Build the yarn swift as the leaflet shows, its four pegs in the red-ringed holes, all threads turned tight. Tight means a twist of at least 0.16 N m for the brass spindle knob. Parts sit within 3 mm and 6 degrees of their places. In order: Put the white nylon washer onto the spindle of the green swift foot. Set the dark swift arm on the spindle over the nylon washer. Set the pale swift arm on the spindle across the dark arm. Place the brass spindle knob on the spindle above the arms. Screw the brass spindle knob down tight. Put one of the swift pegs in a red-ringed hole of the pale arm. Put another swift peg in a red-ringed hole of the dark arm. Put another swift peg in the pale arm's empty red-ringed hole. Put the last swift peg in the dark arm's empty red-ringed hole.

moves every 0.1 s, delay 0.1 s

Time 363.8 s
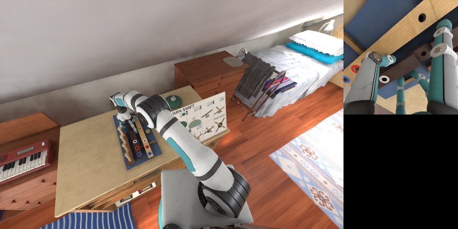C553 R418700381500600500410500457047t500468647i607465634m518526646r481525647l389464631e484588319

R505498491i504498496
R503499494
Rl498499498
Ri504499496
hold
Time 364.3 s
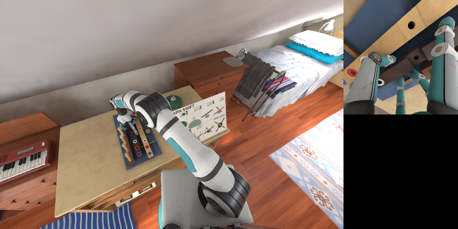C553 R419700378500600500410500457047t500468647i608464633m518526646r481525647l388464630e484585318

Rl499500499
Rt500503500i504499496m499498500r502497500
Rt500507500m497495500r504494500
Rt500510500m495492500r506492500
Rt500511500m493491500r507491500
Rt500505497m498497498r503496497l499499499
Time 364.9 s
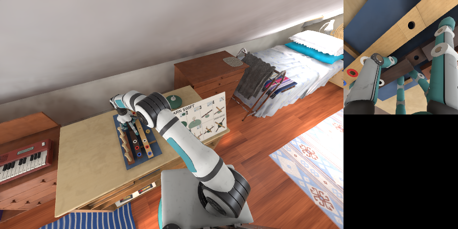C553 R419700378500600500410500457036t500474647i608465633m515521647r485521647l388464630e484585318

Rt500517489i502499498m493489492r508487491l501500501
Rt500528480i499500501m488481485r514479483l504501504
R501498499t500530480i496501503m486479485r515477483l507502506
R501491499t500530480i495502504m487479486r513476484l507502506
R501480499t500529481i495502504m489478486r511476485l506502505
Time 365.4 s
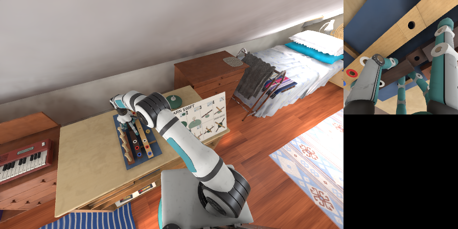C553 R419700378500600500410500457030t500476645i606466636m512520645r489520645l393465634e484585318

R501464499i494502504m490478487r510476485l505502504
R501448499i495502504l504502503
R501437499
R502433499i497501502m492478487r509475486l502500501
R508440504500507499500i500499500r508475486l502500501
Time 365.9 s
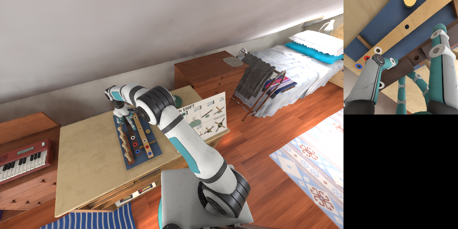C553 R419672378499600500410500457030t500476645i599468641m511520645r489520645l400468640e489571313

R520453512500519499500i501499499m492477486r508475485l503501502
R529471519500530500500i501500499r507474485l504501502
R533487522500536500500
R533496521500538500500i501500499m493477487
R531498519500538500500m494477487l503501502
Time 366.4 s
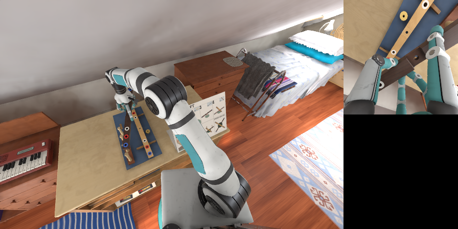C553 R431659387500600501400500503030t500476646i595469643m511519645r489519645l405469642e497565315

R528498517500538500500i505498497r506474486l504502502
R527498516500539500500
R526498516501539501500
R525498516501538501500m495477487l502501501
R525499515500538500500
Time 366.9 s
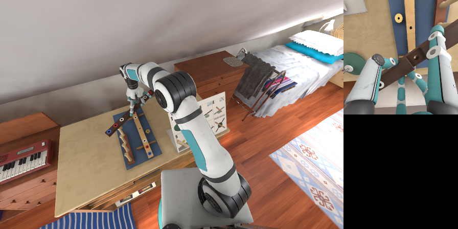C553 R445659397500600502427499569030t500476646i598468641m511519645r489519645l409471644e504563318

R524499515500539501500m496477487r505474485l502500501
R524498515501539501500
R524498514501539501500t500530480m496477488r504474486
R524498514501538501500
R524498514501538501500
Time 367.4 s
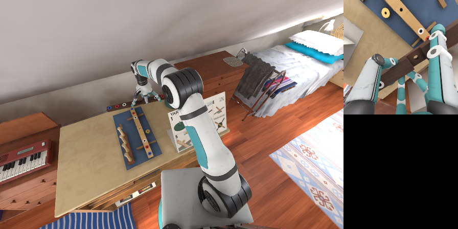C553 R458659405500600502492498600030t500476646i599468641m511519645r489519645l411471645e509563321

R523498514501539502500m497477488r503474486
R524498515501539502500
R524498515501538502500
R524498515500538502500m498477488r502474486
R525498515501539502500
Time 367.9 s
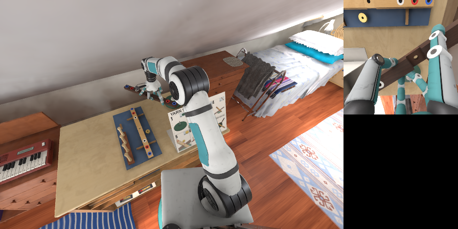C553 R470659414500600504560497580030t500476646i599468641m511519645r488519645l411471645e514564325

R526498516501539501500m499477489r502474487
R528498517501539501500
R529498518501538502500
R531498519501538502500m500477489r501473487
R533499521501539502500
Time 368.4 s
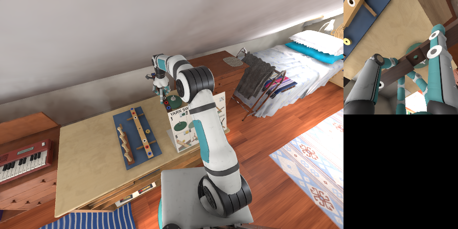C553 R485659423500600504598499519030t500475646i599468641m512519645r488519645l411471645e519567330

R533505521501535502500
R532517520501528501500m501477489r500473487
R524524515501518501500
R513524507501508500500
R504516501
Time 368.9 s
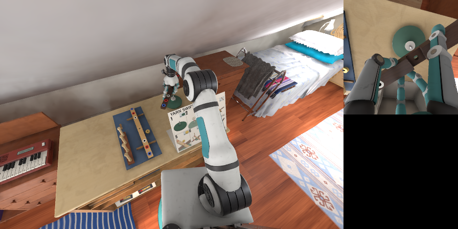C553 R499667433500600504595502468030t500475646i599468641m512519645r488518645l411470645e524575336

hold
R501500499m502476489r499473487
hold
hold
R501508499502500500500
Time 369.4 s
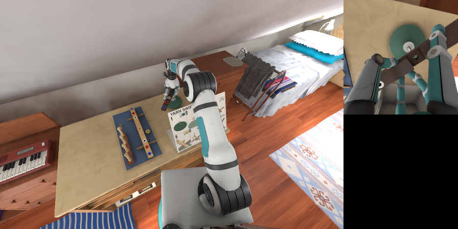C553 R500671434500600505595501468030t500475646i599468641m512518645r488518645l411470645e524575337

R501517498503501500500t500531479m503477489r498473487
R501521498
R501518499
R501514499m504477490r497473488
R501510499
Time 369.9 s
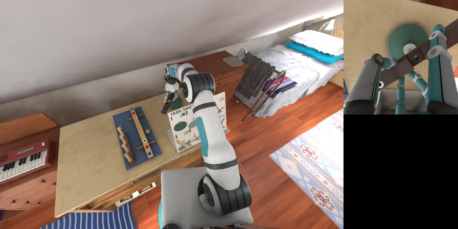C553 R500681434501600507594502467030t500475646i599468641m512518645r488518645l411470645e523578338

R501507498
R501505498
R501503499
R501503500501500500500m505476490r496473487
R501504499
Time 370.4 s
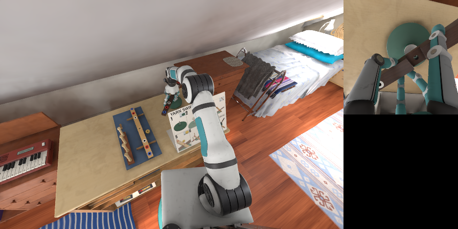C553 R500684434501600507594502467030t500475646i599468641m512518645r488518645l411470645e523579339

R501504498
R501504499m506477490r495473488
R501503499
R501502499
R501501499
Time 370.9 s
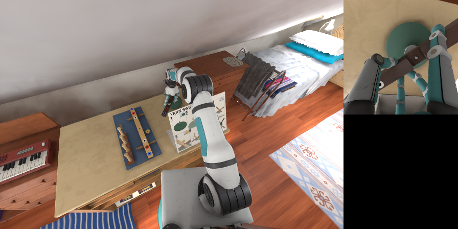C553 R500687433501600507594502467030t500475646i599468641m513518645r488518645l411470645e523581339

R501501500
R501501500
R501500499
hold
hold
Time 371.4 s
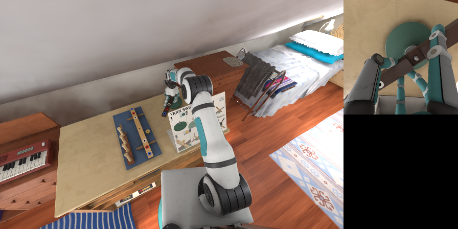C553 R500689433501600508594502467030t500475646i599468641m513518645r487518645l411470645e523581340

Rm507476490
hold
R501497499
R501495499
hold
R500497498r494474489
R501498498
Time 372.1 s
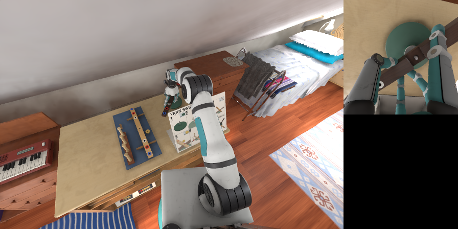C553 R500688433501600508594502467030t500475646i599468641m513518645r488518645l411470645e523581339

R502498499
R502499500
hold
R501498501
hold
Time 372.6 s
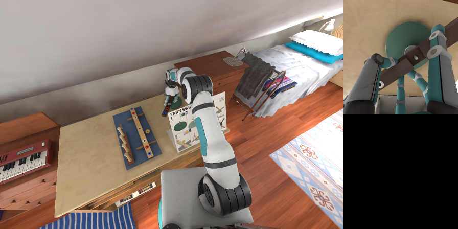C553 R500688433501600508594502467030t500475646i599468641m513518645r487518645l411470645e523581339

R500498500
R499499499
hold
R500499498
hold
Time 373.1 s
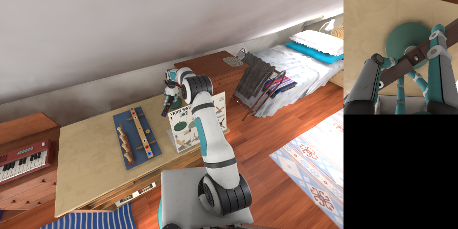C553 R499688434501600508594502467030t500475646i599468641m513518645r487518645l411470645e523581340

R501499499
R502499499
R502500499
R501500499
hold
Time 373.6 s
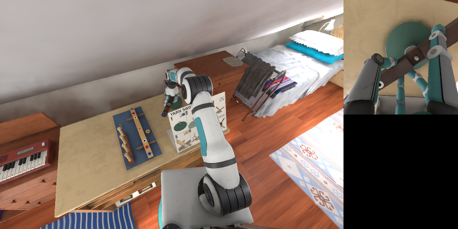C553 R500689433501600508594502467030t500475646i599468641m514518645r487518645l411470645e523581340

hold
R501502499
R501505499
R501507499
R501506499
R501504499
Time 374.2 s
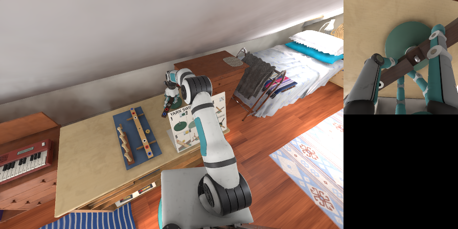C553 R500691433501600508594502467030t500475646i599468641m514518645r487518645l411470645e523583340

R501501499
R501500499
hold
Rt500532478r494475489
hold
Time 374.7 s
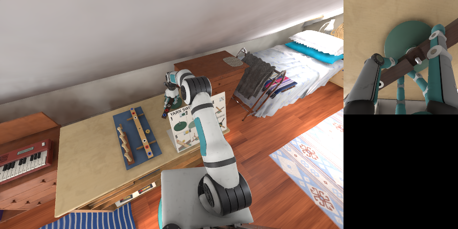C553 R500693434501600508594502467030t500475646i599468641m513518645r487518645l411470645e523583341

Rt500526485m502482493r497481493
R501499499500501501500t500509496m500495498r500494498
R501499499500502501500t500499500i501500500m501500500r499500500
Rm501500500r499500500
Rm501500500r498500500
Rt500500499m501501500r498500500
Rt500498500i499500501m503502500r497502500
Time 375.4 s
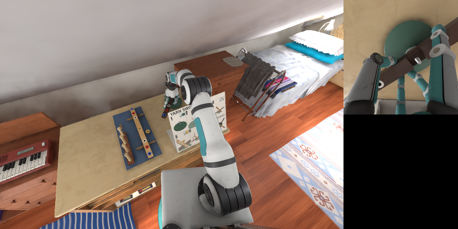C553 R500693434500600508594503466035t500472646i599468640m514520645r487520646l411470645e523583341

Rt500495500i504498497m505506500r494506500l492498496
Rt500494500i509497493m505506501r494507500l487496492
Rt500497500i506498495r496505501l482495488
R501491499t500500501i510497491l485495489
R501480499l489497492
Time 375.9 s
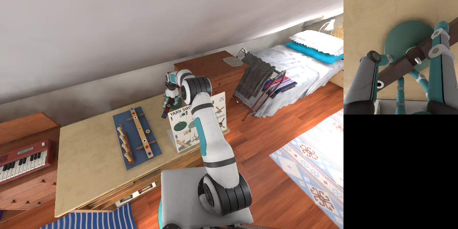C553 R500692433500600508594503466049t500467646i604466637m519526646r481526646l394466635e523583340

R496467495500496500500t500501500i509497492l494498495
R490459490500491499500i506498495l497499497
R482465485500481498500i506498495
R476481480499470498500l497499497
R475493480498464497500
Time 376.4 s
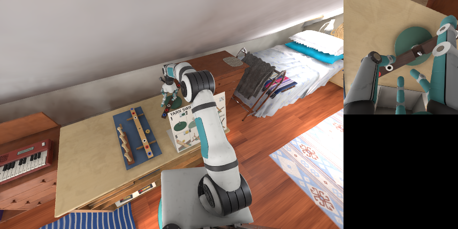C553 R492676428500600508600500493049t500468647i611464631m519526646r481527647l391464632e520572334

R477497481499463497500l496499496
R479498482499463498500
R480498483499463498500l497499497
R481499484499463498500l498499498
R482499485499463498500
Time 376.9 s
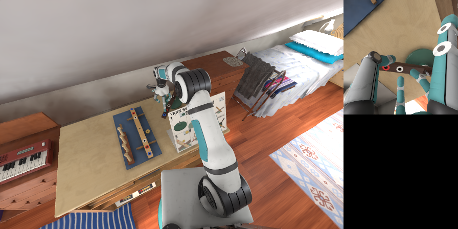C553 R480675419501600506581496559049t500468647i611464631m519526646r481527647l389464631e515569330

R482499485499463498500l497499497
R483499485499463498500
R483499485499462499500
R484499485498462499500
R484498486499463498500
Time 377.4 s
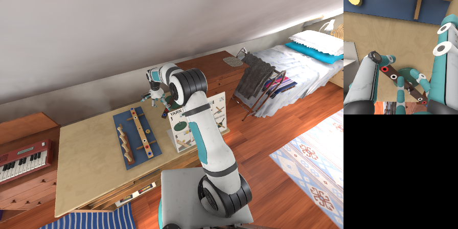C553 R470676411500600504522496597049t500468647i611464631m519526646r481527647l388464630e511567326

R483498486499463498500
R483499486499463499500
R484499486499463499500
R484498486499463499500
R483498486499462499500
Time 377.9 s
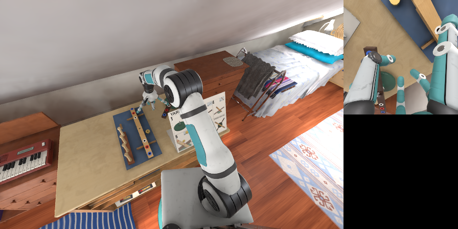C553 R461675404501600503454498589049t500468647i611464631m519526646r481527647l388464630e507566323

R483499486499462500500
R483499485499463500500
R483499484500463499500
R482499484500463499500
R481499484499463500500
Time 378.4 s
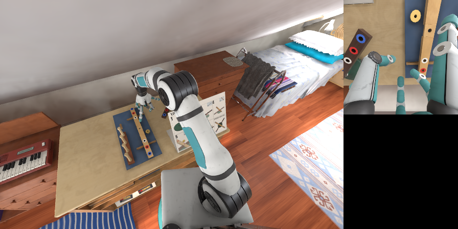C553 R451675396500600502407500537049t500468647i611464631m519526646r481527647l388464630e503566320

R479499483499463500500
R478499481499463500500
R476500480499463500500
R476506480499466500500
R477515481500472500500
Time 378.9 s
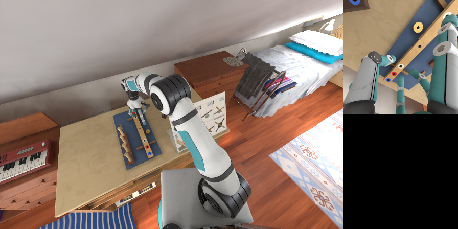C553 R438677386500600500405500470049t500468647i611464631m519526646r481527647l388464630e497567317

R484520486500482500500
R493520492
R498513497
hold
hold
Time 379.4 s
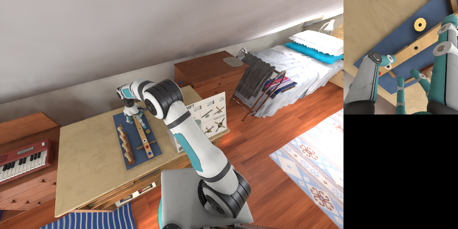C553 R433685383500600500411500455049t500468647i611464631m519526646r481527647l388464630e493571317

hold
hold
R501507500
R501515499
R502520499
R502521499
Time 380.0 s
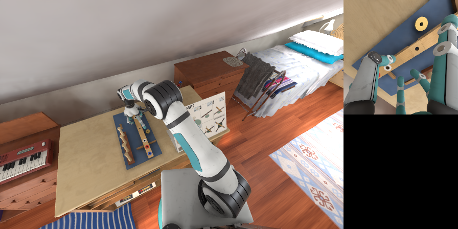C553 R433690383500600500410500456049t500468647i611464631m519526646r481527647l388464630e492574319

R501520499
R501517499
R501512499
R501509499
R501504499
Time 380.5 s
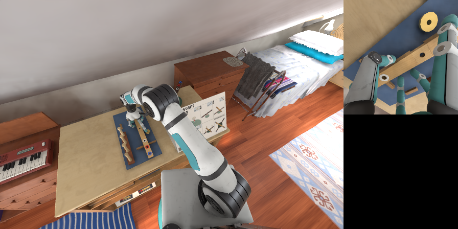C553 R433699383500600500410500456049t500468647i611464631m519526646r481527647l388464630e490579321

hold
hold
Rt500502500m499499500r501499500l499500499
Rt500505500m497497500r503496500
Rt500508500m495494500r505493500
Rt500510500m494492500r506491500
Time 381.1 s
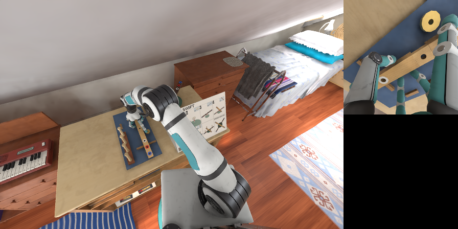C553 R433700383500600500410500456044t500471647i611464631m518524646r482525647l389464631e490579321

Rt500511500m493491500r507490500
Rt500505497m498497498r503496497
Rt500517488i499501501m492488491r509487490l501500500
Rt500528480i496502504m487480484r514479483l504501503
R501497499t500530479i493502506m486478484r514478484l506502505
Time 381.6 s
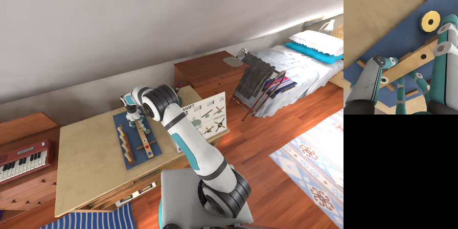C553 R433700383500600500410500456032t500476646i610464632m513520646r487520646l391465633e490579321

R501488499t500530480i493502505r512477485l505501504
R501476499i494502505m490478486r510477486l503501502
R502459500t500529481i496501503m490477486
R506450503500502500500i494502504m491477486r509477486l501501501
R522456514500511501500i497501502l503501502
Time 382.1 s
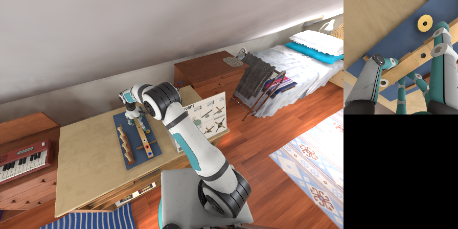C553 R434688383500600500410500456030t500476645i602467639m511520645r490520644l399467639e494571317

R539472525499522501500m492477487r508476487l504501503
R547485531499530501500i498501501r507476487l502500501
R547491532499534501500m493476486l501500500
R545493529499536501500l499500499
R542494527499537501500i497501502m494476486r506476487
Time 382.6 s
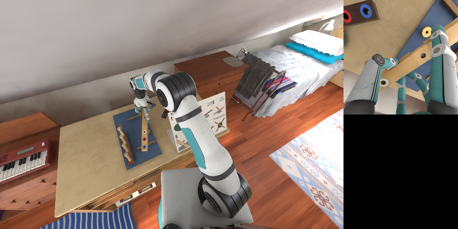C553 R454677397498600500400498503030t500476645i596469642m511520645r489520645l405469643e506566322

R539495525499536501500
R538495525499536502500
R538494524499536502500i499500500m494476486r505475487
R538494524499536501500
R537495524498536501500m495476486r504475487
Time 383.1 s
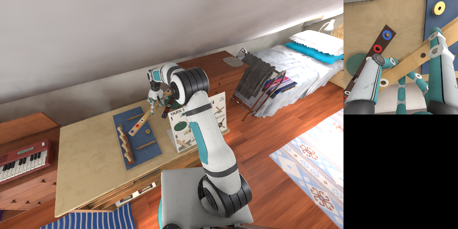C553 R475675411495600501425496566030t500476645i594470644m511519645r489520645l405469643e516566328

R537495525498536502500i498501501
R539494525498536502500
R540494526498536502500i497501501m496475487r503475488
R542494528498536502500
R545494529498535502500t500530480i498500501m497475487r502475488
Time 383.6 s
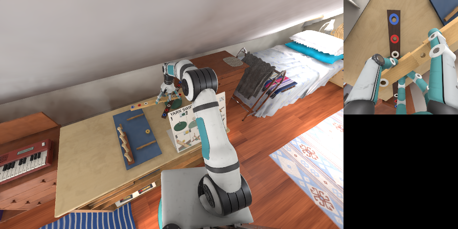C553 R495673426493600501484498599030t500476645i591471644m511519645r489519645l405469643e525572335

R544494528498531502500
R540495526499526502500
R531496520499518501500
R521496513500510501500m498475487r501475488
R510497505500504501500
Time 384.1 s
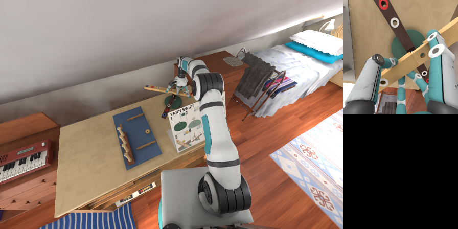C553 R515671439491600501531502595030t500476646i590471645m511519645r489519645l405469643e533580341

R504498501m499475487r500475488
R501498499501500500500
hold
Rm500475487r499475489
R501501499
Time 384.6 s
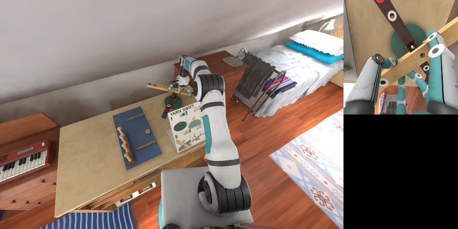C553 R517671440491600502533501594030t500476646i590471645m512519645r489519645l405469643e534580341

R502513499501499504500
R502524499502499506500r498475489
R503525499502499505500
R501520499
R501515499m501475488r497475489
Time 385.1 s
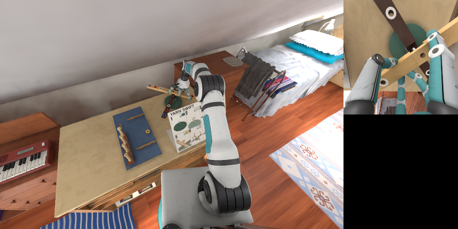C553 R517680440485599504532501595030t500476646i590471645m512519645r488519645l405469643e535583343

R501510499
R501506499
R501505499m502475488r496475489
R501504499
R501503499
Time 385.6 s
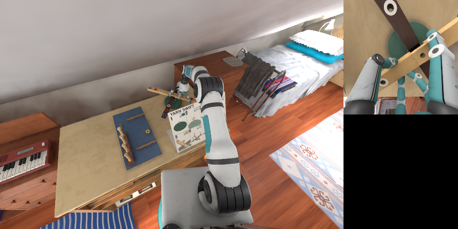C553 R517686440485599504532501595030t500476646i590471645m512519645r488519645l405469643e535585344

R502502499m503475488r495475489
R502502499
hold
R501500499t500531479m504475488r494475489
R500500499
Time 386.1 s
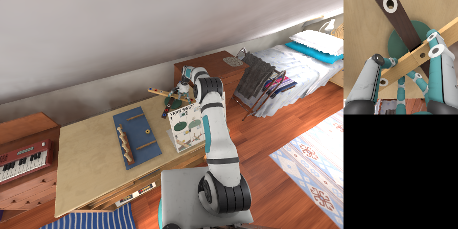C553 R517688440485599504532501595030t500475646i590471645m512519645r488519645l405469643e535586344

R499500499
R500499499m505475488r493475490
R502499499
R502499499
hold
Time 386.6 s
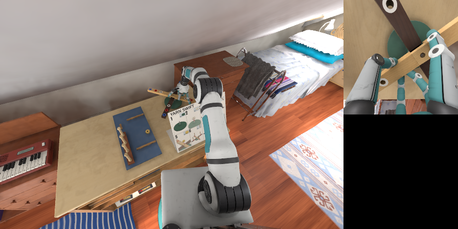C553 R517689440485599504532501595030t500475646i590471645m512518645r488519645l405469643e535587344

hold
R501499498
R501500498m506474488r492475490
R501500498
R501500499
R501500499
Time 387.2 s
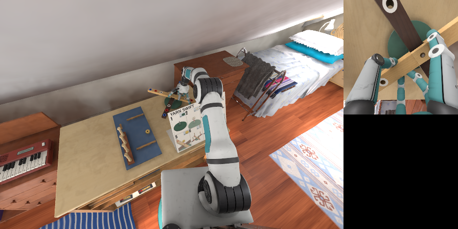C553 R517689440485599504532501595030t500475646i590471645m512518645r488518645l405469643e535587344

R501501499
R502500499
hold
R502499499
R501499500
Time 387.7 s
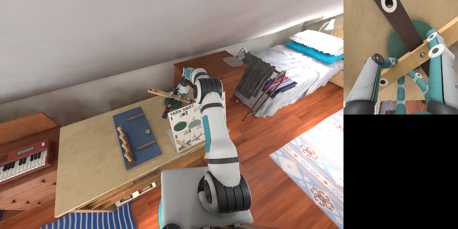C553 R517690440485599504532501595030t500475646i590470645m513518645r488518645l405469643e535587344

R500499500
R499499499
R500499497
hold
hold
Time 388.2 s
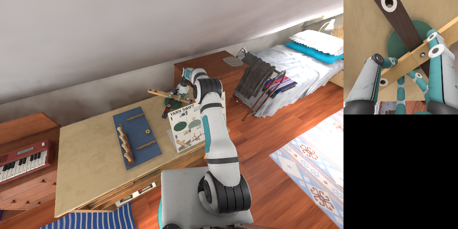C553 R517690440485599504532501595030t500475646i590470645m513518645r487518645l405469643e535587344

R502499499499500500500
R501500499499500498500
R500502499499500497500
R500503499499500497500
R500504499
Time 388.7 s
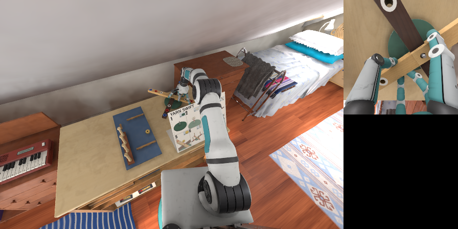C553 R517691440488599502532502595030t500475646i590470645m512518645r487518645l405469643e534589345

R500504499500500499500
hold
hold
Rt500532478m507475489
R501501499
R501497498501500502500
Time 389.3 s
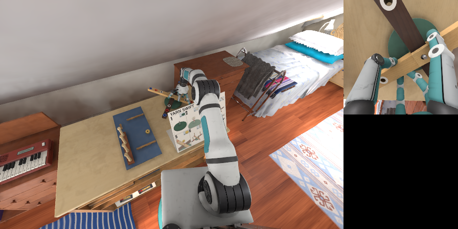C553 R517692441489599502532502595031t500475646i590470645m513518644r486518646l405469643e534590346

R502493498502500505500
R502491499
R501491499
R500493499
hold
